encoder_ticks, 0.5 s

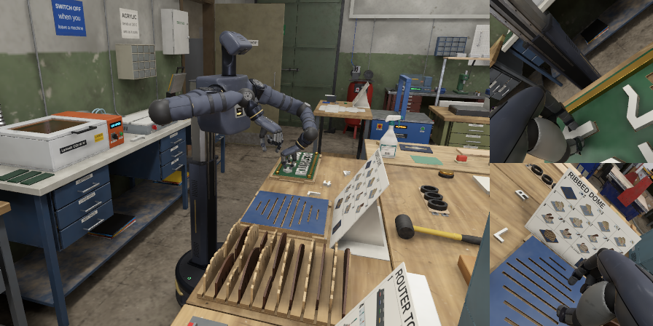R joints 85 86 -74 134 77 -66 34, 426 -290 271, 0 0 -100, 96 29 0, 19, tips 15 23 125, 15 71 125, 6 44 74, -10 40 66, -21 39 59. L joints 62 44 -88 108 103 -85 -104, 328 148 42, -1 -4 -100, 96 29 -2, 4, tips 16 -31 125, 16 -56 126, 7 -44 64, -10 -42 57, -21 -41 53. Torso joints 780. Base. Camera 961 -1477 653, -46 83 -32, 87 49 2
3012,3027,1204,3576,2924,1293,2440,19,15,23,125,15,71,125,6,44,74,-10,40,66,-21,39,59,2749,2549,1047,3272,3219,1083,868,4,16,-31,125,16,-56,126,7,-44,64,-10,-42,57,-21,-41,53,780,0,0,2048

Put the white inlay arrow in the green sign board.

3012,3027,1204,3576,2924,1292,2440,20,15,22,124,15,71,125,6,44,74,-10,40,66,-21,39,59,2756,2551,1052,3280,3226,1077,874,0,17,-40,123,17,-49,124,7,-45,64,-10,-42,57,-20,-40,53,780,0,0,2048
